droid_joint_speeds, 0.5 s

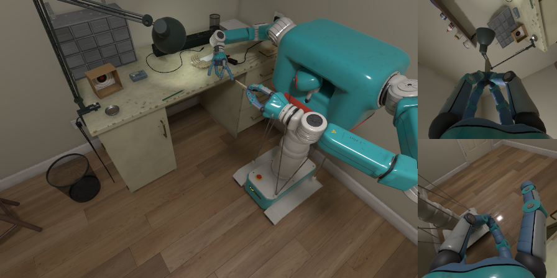R joints -36 54 36 123 119 -71 81, 264 -405 861, 41 75 -51, 23 -63 -74, 0, tips 0 0 120, 75 0 122, 0 2 120, -75 0 122. L joints 78 57 -66 116 8 5 90, 447 -19 1096, 17 -99 3, -13 -6 -99, 3, tips 0 8 121, 6 0 123, 0 -9 123, -4 0 123. Torso joints 355. Camera 881 372 1540, -37 -52 -77, -82 57 1

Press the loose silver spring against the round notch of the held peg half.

[0.25, 0.86, -0.36, -0.57, -0.47, -0.10, 0.37, 1.00, 0.000, 0.010, -0.009, 0.003, 0.000, 0.000, 0.000, -0.013, -0.015, -0.002, 0.000, 0.000, 0.20, 0.01, -0.06, -0.41, -0.08, 0.65, -0.02, 1.00, 0.000, 0.000, 0.000, 0.001, -0.002, -0.001, 0.000, 0.000, -0.002, 0.000, 0.000, 0.000, 0.000]
